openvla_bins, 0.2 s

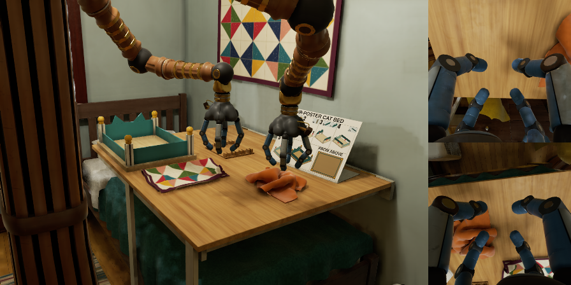R 259 72 1334, -1 96 29, -94 -11 31, 65, tips 0 -42 179, 42 0 179, 0 42 179, -42 0 179. L 29 15 1434, -1 96 28, 19 -27 94, 65, tips 0 42 179, 42 0 179, 0 -42 179, -42 0 179. Base. Camera 645, 2 -96 -29

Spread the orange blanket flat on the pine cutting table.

127 120 136 127 125 127 84 128 128 128 128 128 128 128 128 128 128 128 128 136 114 157 129 120 125 85 128 128 128 128 128 128 128 128 128 128 128 128 128 128 128
